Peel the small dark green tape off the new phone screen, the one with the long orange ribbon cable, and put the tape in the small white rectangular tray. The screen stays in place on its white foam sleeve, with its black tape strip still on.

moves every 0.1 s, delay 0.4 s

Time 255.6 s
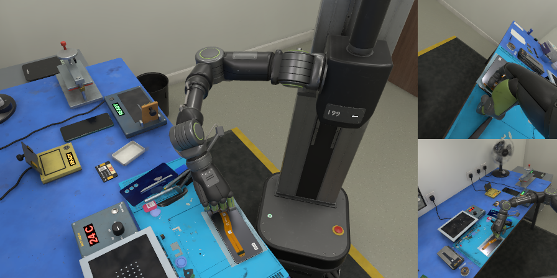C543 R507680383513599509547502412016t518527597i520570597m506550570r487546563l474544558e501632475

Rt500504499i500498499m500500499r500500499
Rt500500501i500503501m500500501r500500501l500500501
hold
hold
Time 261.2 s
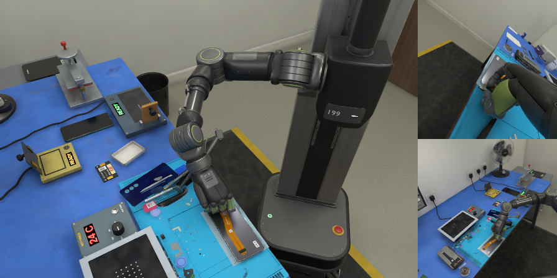C543 R507682383516599504545496411004t519538597i521565597m506550562r488548556l474546551e501633476

hold
R500502499501500501500t501509496i501492497m500501499r500501499l500500499
Rt500505499i500496499m500500498r500501498
Rt500501502i500499501m500500498l500500498
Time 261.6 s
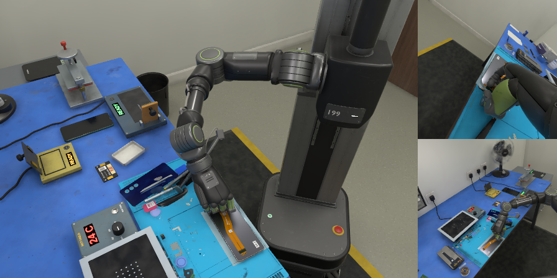C543 R507682382515599506545499411004t519537597i521565597m506550562r488548556l474546551e501632476

Rm500500499l499500500
Rt499500502i500499500m500500502r500499502l500499502
Rt499499502i500501500m500500503l500500501
R500501500t499494502i499504501m500500505r500498503l501499504
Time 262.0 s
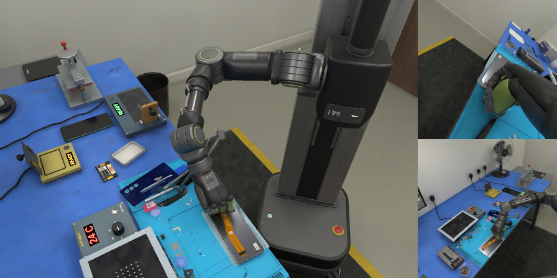C543 R507682382514599508545501411000t519544594i522559595m506551561r488549555l474546550e501632475

R500500500t499489504i499508502m500501506r500500505l501498504
R500499500t499488503i498509502m500500507r500499504l500499504
R501497500t500491501i499508501m500500506
R501495500i499506501r500500502l500500501
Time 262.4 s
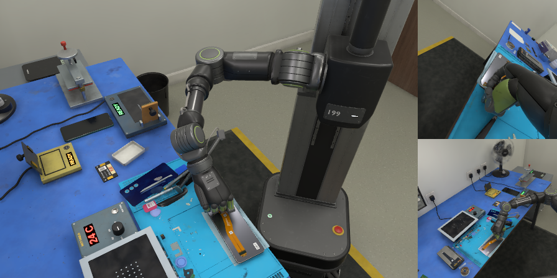C543 R507682382514599508545501411000t519544595i522560596m506550561r488548555l474545551e501632475

R501493500r500500504l500500503
R500493500i500501500
R500495500i500499500
hold
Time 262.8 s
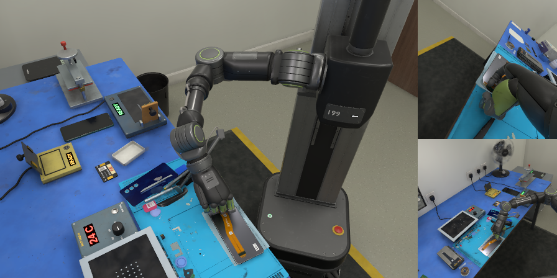C543 R507682383514599508545501411010t518533598i521568597m507550569r488547560l474544555e501632475

hold
R501500499
hold
R501501500
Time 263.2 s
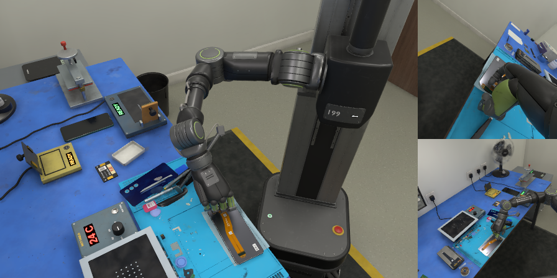C543 R507679383514599508545501411014t519531597i520571598m506550570r488547564l474544558e501632475

R502505500498500499500
R503508500497500498500
R503509500496500498500
R502507500497500499500
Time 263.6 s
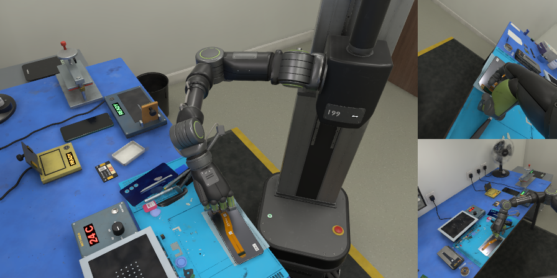C543 R507678383514599508545501411013t519531597i520570598m506550570r488547564l474544558e501632475

R501505500498500499500
hold
R500502500
hold
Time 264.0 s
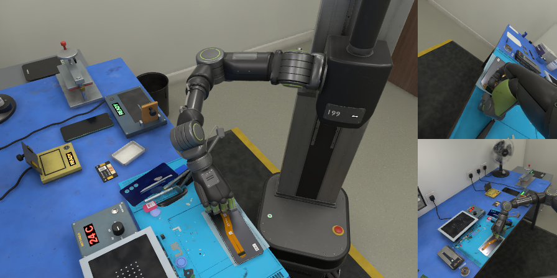C543 R508681382516599504545496411013t519531597i520570598m506550570r488547564l474544558e501633476

hold
R501502500499500500500t500503500i501497500
R501502499t500501499i500498499
Rt500504498i500496498m500499499r500500499l500500499
R501501499499500500500t501508496i501494497m500500497r500500498l500500498
R501501499t501509496i501493497m500500497l501500498
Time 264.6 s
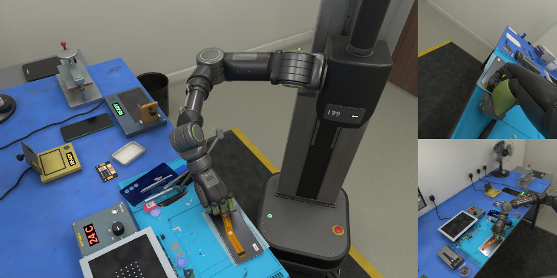C543 R508682382517599503545495411013t519531597i520570598m506550570r488547564l474544558e502634477

Rt501507497i501494498m500500497r500500498l501500498
R501501499t501505499i501496499m500500497r500500498l501500498
Rt499495504i499504503m500500502r500500502l500500502
R501501500500500499500m500500504r500500502
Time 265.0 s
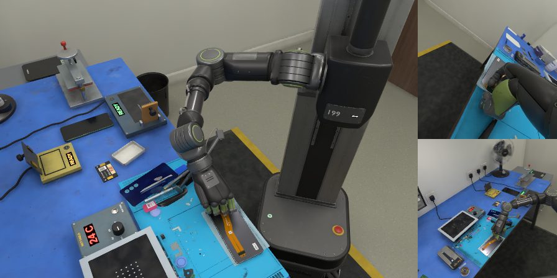C543 R508682382517599502545494411007t519535596i521566596m507550569r488547563l474544557e502634477

Rt499493504
Rt499495503r500500501
Rt500498501i500502500
hold
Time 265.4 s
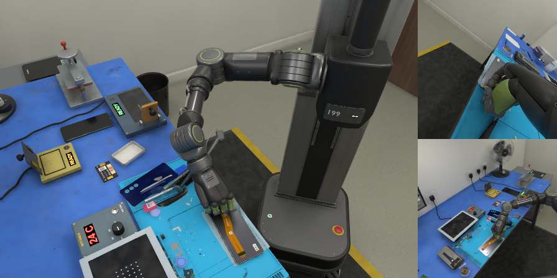C543 R508682382517599501545493411000t520541594i522561595m507550566r488547561l475544555e502634477

hold
hold
Ri500501501
R501500499501500501500t500498500i499503501
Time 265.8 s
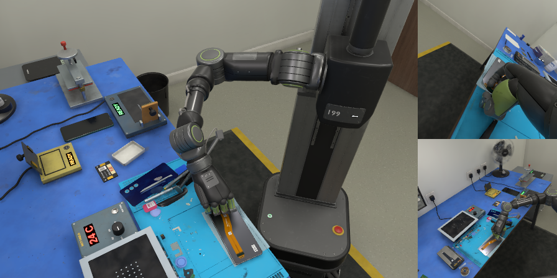C543 R508682382518598501545493411007t518534598i521566597m507550570r488546563l475544558e502634477

R500500499i499504501
R500500499502500501500
R499500500502500501500i500501500
R499501500502500501500
Ri500499500
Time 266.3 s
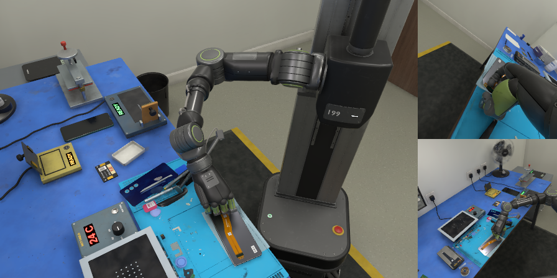C543 R508682382517598502545494411009t519533598i521568597m507550570r488546564l475544558e502634477

hold
Ri500499500
R500502500
hold
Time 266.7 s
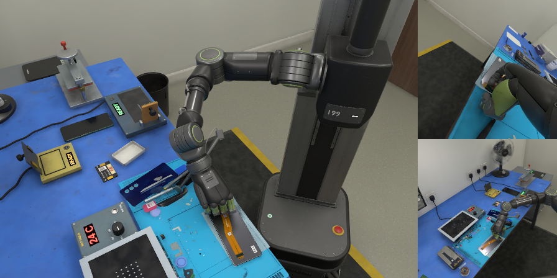C543 R507682382516599504545496411012t518532598i520570598m507550570r488546564l475544558e501633476

Ri500499500
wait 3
R501501500t500504500
hold
hold
Rt500502500
hold
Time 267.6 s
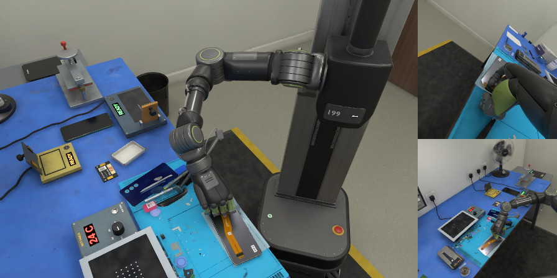C543 R507682382516599504545496411011t518532598i520569597m507550570r488546564l475544558e501633476

Rt500502499
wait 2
Rt500501500
hold
Rt500499500
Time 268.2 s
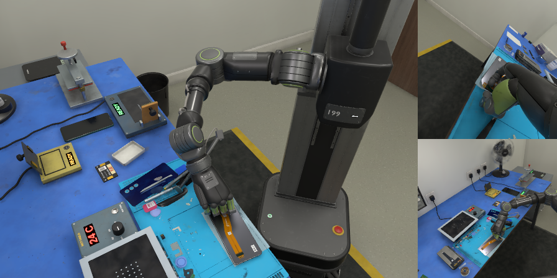C543 R507682382516599504545496411006t519537597i521569597m507550570r488546564l475544558e501633476

Rt500500499i500497499
Rt501503497i501494498m500500498r500500498l500500498
Rt501507495i501491496m500500497
Rt501507496i501492497r500500498l500500498
R501501499m500500497r500500498l500500498
Rt501506499i501495499r500500498
R501501499m500500497r500500498l500500498
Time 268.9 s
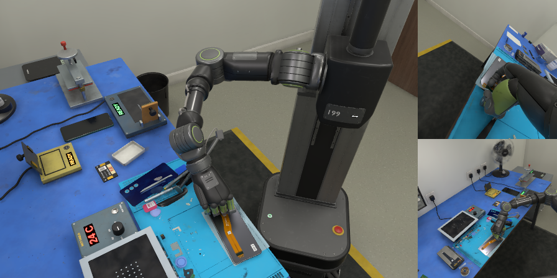C543 R507682382516599504545496411004t519538596i521566597m507550569r488547563l475544557e501633476

R501501499499500500500t500504500r500500498l500500498
Rt500502500i500498499m500500498r500500498
Rt500501501i500498500m500500498r500500498l500500498
Ri500499500r500500498
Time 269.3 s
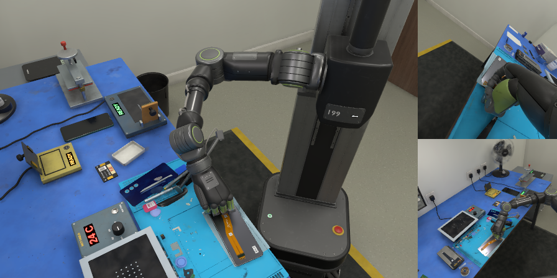C543 R508682382516599504545496411000t519544594i522560595m507550566r488547560l475544555e501632476

Rt499500501m500499500r500501499l500501500
Rm500500502r500500501l500500501
Rt500500501i500499499m500500503r500500502l500500502
Rt500499501m500500503r500500503l500500502
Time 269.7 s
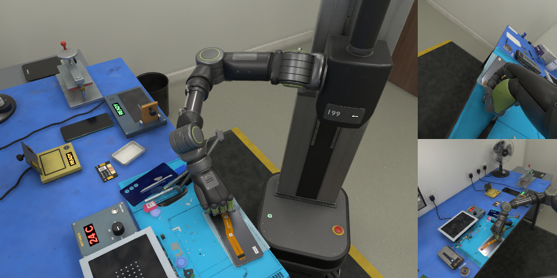C543 R508682381517599503545495411000t519544595i522560596m507550563r488547558l474544552e501633476

Rm500500503l500500502
R500500500501500501500r500500502l500500502
R500499500502500501500i500499500m500500502
R500498501502500501500r500499501l500500502
R500499502502500501500t500500501i500501500r500500501
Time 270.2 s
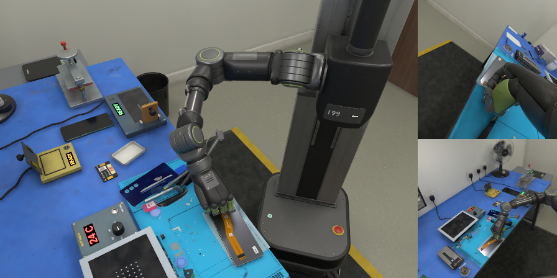C543 R508682381517599503545495411000t519543596i522560596m507550566r488547560l474544554e501633476

R499500504i500500499m500500501r500500501
R499501504501500501500
R499501503i500499500
R500501502
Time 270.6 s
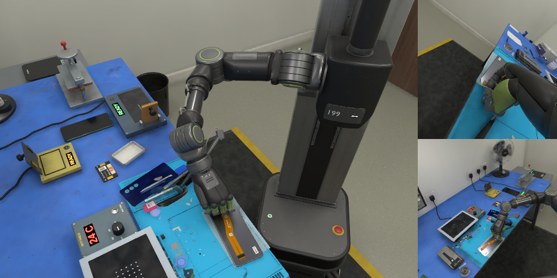C543 R507681382515599506545498411000t519543597i522560596m507550568r488546561l474544556e501632475

R500501502
hold
hold
hold
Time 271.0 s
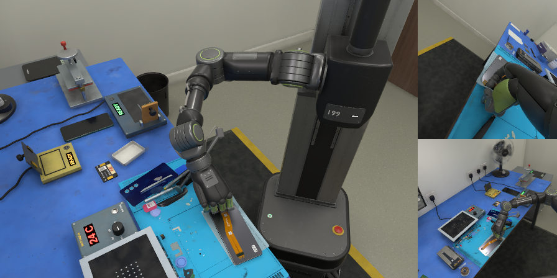C543 R507681383514599507545500411000t519542597i522561596m507550569r488547562l474544557e501633476

Rm500500501r500500501
Rt500497500i500503500
Rt500491501i499508501l500500501
Rt500487500i499510501m500500501r500500501
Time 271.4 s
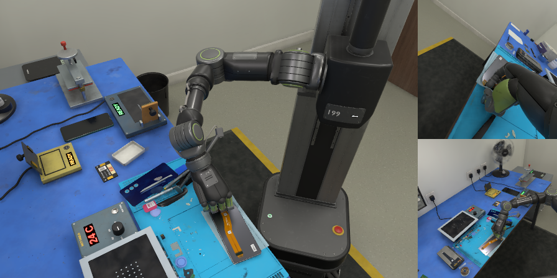C543 R507682384514599507545500411000t519542597i522561596m507550569r488547562l474544557e501633477

Ri499508501
hold
hold
hold
hold
